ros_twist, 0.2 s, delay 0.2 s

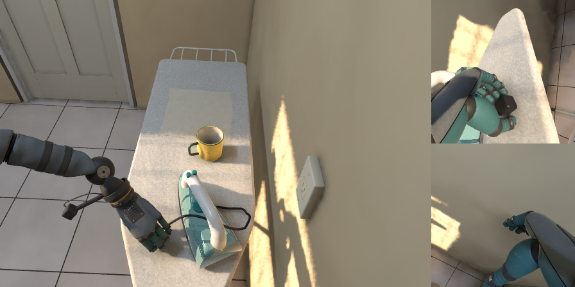R 382 21 1421, 0 0 -100, 100 0 0, 96, tips 15 -12 123, 21 106 124, 4 106 125, -13 107 122, -28 104 102. L 252 448 900, 17 17 -97, -68 73 0, 39, tips 15 -19 125, 21 -74 125, 4 -74 125, -12 -75 122, -28 -77 109. Camera 404 78 1653, 0 68 -73, 100 3 4

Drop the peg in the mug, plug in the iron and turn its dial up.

right_twist: {linear: {x: 0.000, y: 0.000, z: 0.000}, angular: {x: 0.00, y: 0.00, z: 0.00}}
right_gripper: {position: 0.096}
right_thumb: {thumb_x: 0.000, thumb_y: 0.000, thumb_z: 0.000}
right_index: {index_x: 0.000, index_y: 0.000, index_z: 0.000}
right_middle: {middle_x: 0.000, middle_y: 0.000, middle_z: 0.000}
right_ring: {ring_x: 0.000, ring_y: 0.000, ring_z: 0.000}
right_little: {little_x: 0.000, little_y: 0.000, little_z: 0.000}
left_twist: {linear: {x: 0.000, y: 0.000, z: 0.000}, angular: {x: 0.00, y: 0.00, z: 0.00}}
left_gripper: {position: 0.029}
left_thumb: {thumb_x: 0.000, thumb_y: -0.007, thumb_z: 0.000}
left_index: {index_x: 0.000, index_y: 0.009, index_z: 0.000}
left_middle: {middle_x: 0.000, middle_y: 0.010, middle_z: 0.000}
left_ring: {ring_x: 0.000, ring_y: 0.013, ring_z: 0.000}
left_little: {little_x: 0.000, little_y: 0.011, little_z: 0.000}
